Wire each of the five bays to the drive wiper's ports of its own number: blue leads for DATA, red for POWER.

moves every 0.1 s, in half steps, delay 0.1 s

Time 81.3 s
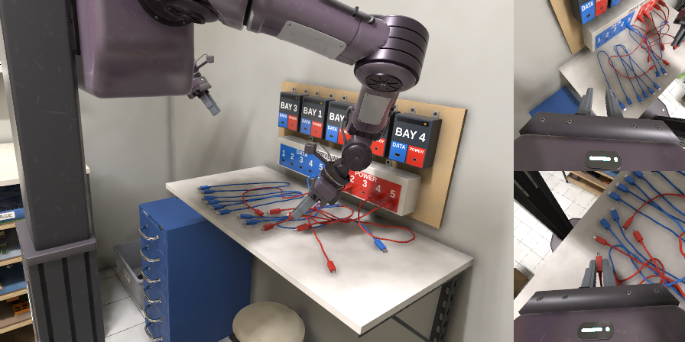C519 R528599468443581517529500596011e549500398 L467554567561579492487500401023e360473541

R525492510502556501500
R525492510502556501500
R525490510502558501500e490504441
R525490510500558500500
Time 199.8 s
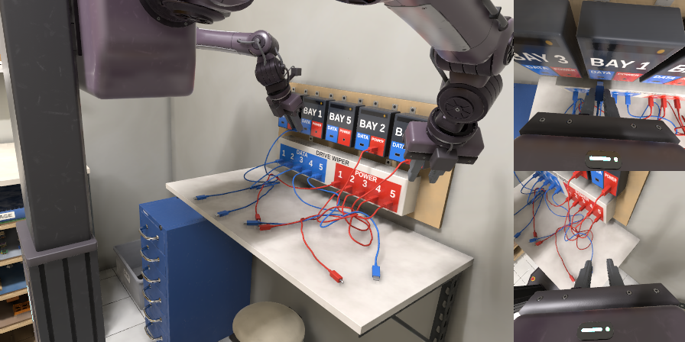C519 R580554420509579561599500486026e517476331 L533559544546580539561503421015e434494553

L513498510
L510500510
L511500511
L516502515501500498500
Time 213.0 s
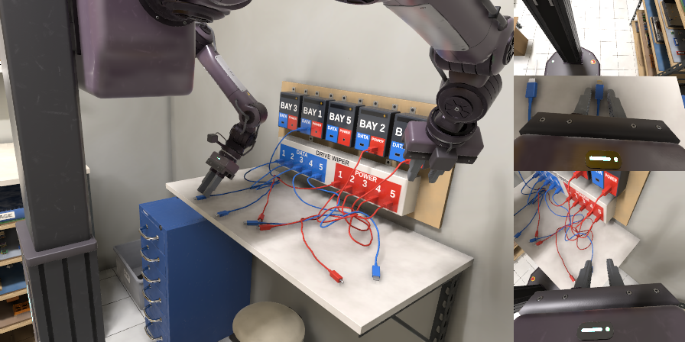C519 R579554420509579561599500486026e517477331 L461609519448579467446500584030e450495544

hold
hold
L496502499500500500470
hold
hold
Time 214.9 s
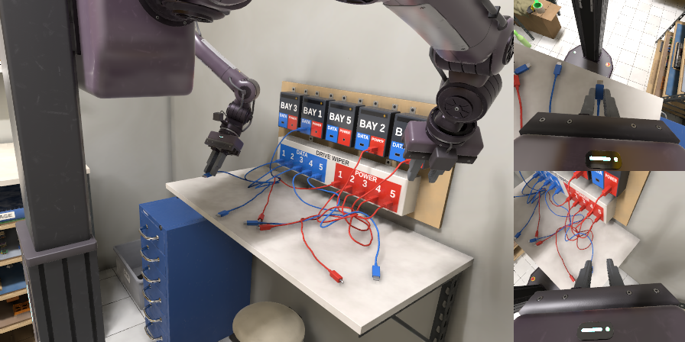C519 R579554420509579561599500486026e517476331 L467592524467579448416500554015e433487555

L524456524500444500500
L523458523498442499500
L523460523498442499500
L524460524500444500500
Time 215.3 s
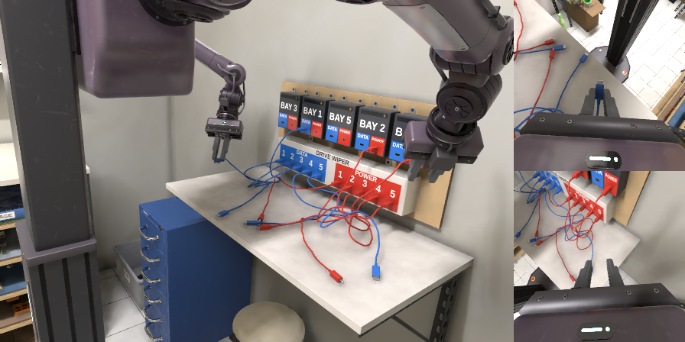C519 R579554420509579561599500486026e517476331 L472583528488579440402500519015e416485558

L526462522500444500500
L526466522500444500500
L526468522500442500500
L526468522498442499500
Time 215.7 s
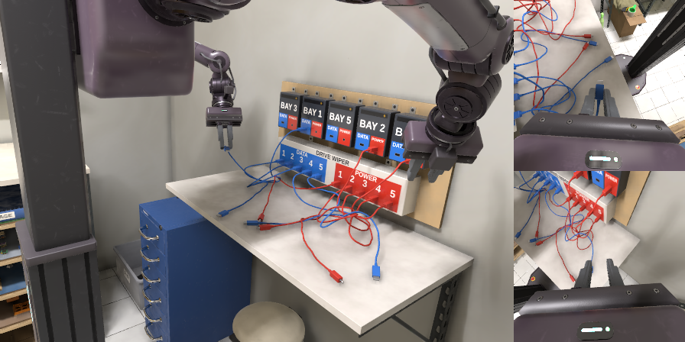C519 R579554420509579561599500486026e517477331 L479574534518579441405500470015e400485558

L523470523498444499500
L523472523500444500500
L526474522500442500500
L526476522500442500500
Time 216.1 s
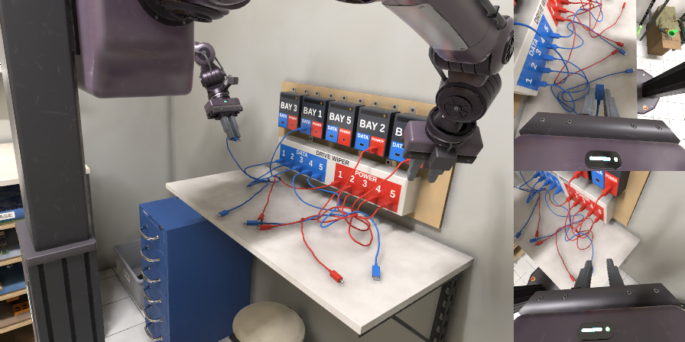C519 R579554420509579561599500486026e518477331 L485568539541579454426500433015e387484555

L526478522500442500500
L526480522500444500500
L526480522501444498500e491492498
L523484523500442500500
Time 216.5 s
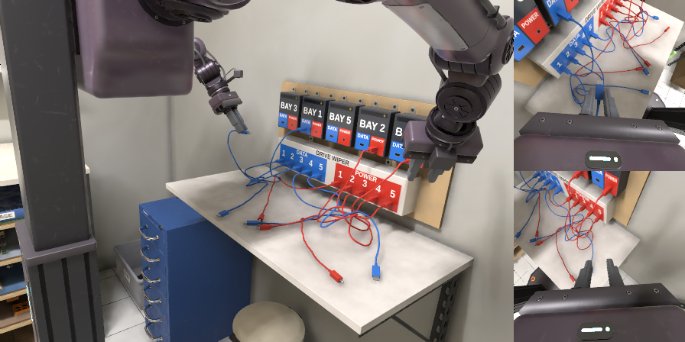C519 R579554420509579561599500486026e518477331 L490563544556579473457500410015e380483553

L524484524500442500500
L526488522500444500500
L526490522500444500500
L526492522500444500500
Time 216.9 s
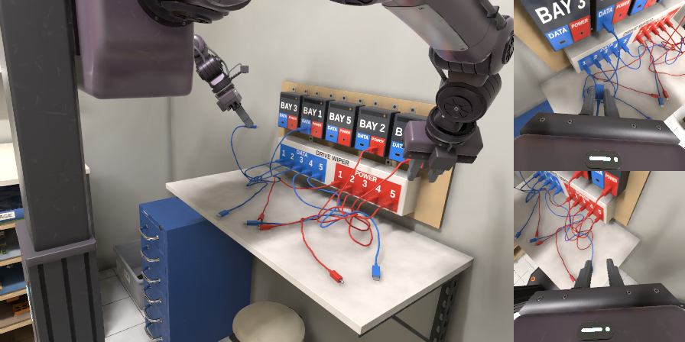C519 R579554420509579561599500486026e518477331 L497560550561579503505500400015e382483554

L523492523500444500500
L523496523500446500500
L524498521500452500500e575508515
L519502518500468500500
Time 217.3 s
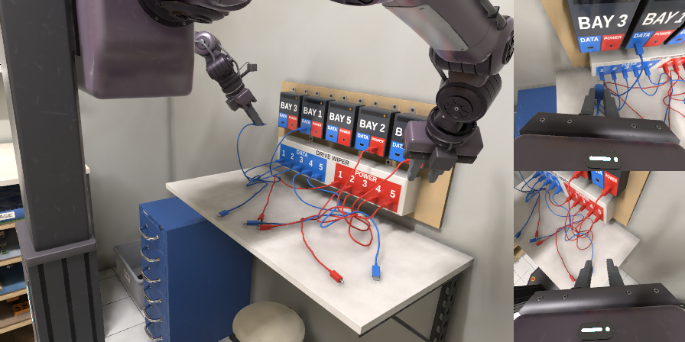C519 R579554420509579561599500486026e518477331 L503559555555579528546499411015e393486557

L513502513500482500500
L504502508500490500500
hold
L497500500
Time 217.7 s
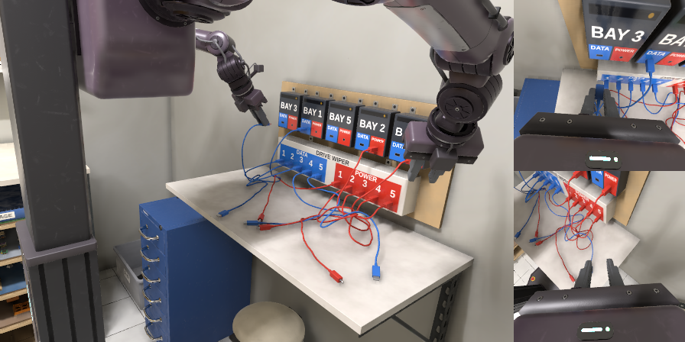C519 R579554420509579561599500486026e517477331 L507559558549579537561500420015e402486558

hold
hold
hold
hold
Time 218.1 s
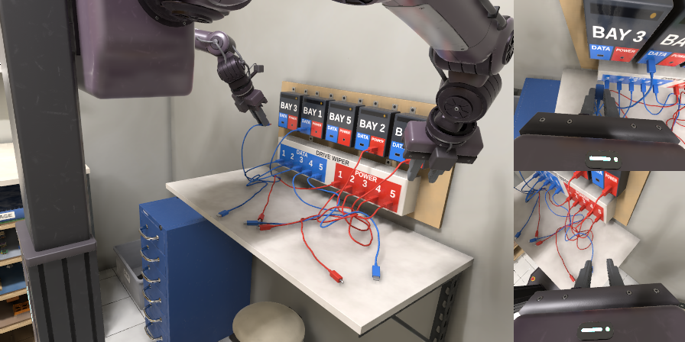C519 R579554420509579561599500486026e517477331 L507559558549579537561500421015e402487558

hold
L511498516502502501500
L525500532
L536500535
L537500531
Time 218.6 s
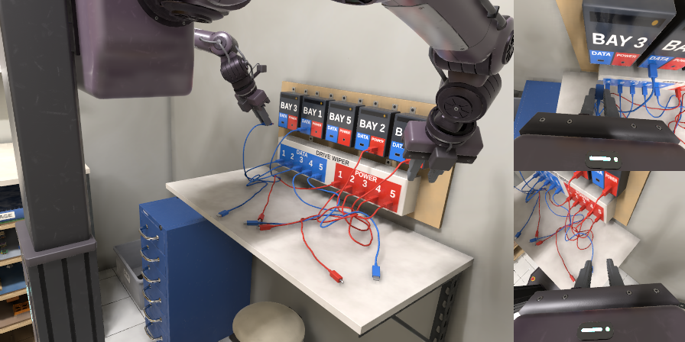C519 R579554420509579561599500486026e517477331 L509559560549579537560501420015e405487558

L529498525
L519496518500500500500
L513496513
L510498510
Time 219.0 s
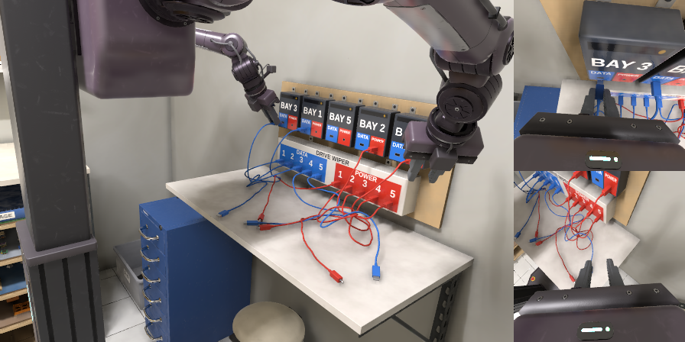C519 R579554420509579561599500486026e517477331 L517560567548579537560501420015e410488558

L510500510e518496499
L513500513
L518502516
L519502518
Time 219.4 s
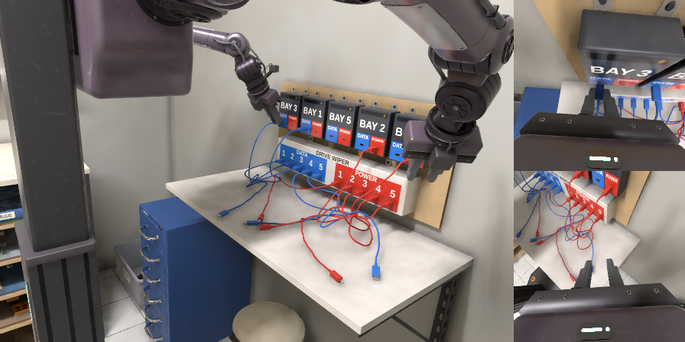C519 R579554420509579561599500486026e518477331 L518559568548580537560501420015e413487558

hold
L513502513
hold
hold
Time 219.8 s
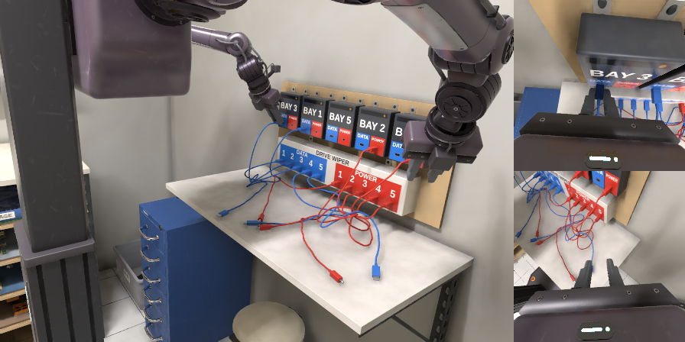C519 R579554420509579561599500486026e518477331 L519559569547580537560501420015e414487558

L516502515
hold
L518502516
L516502515
L508500509
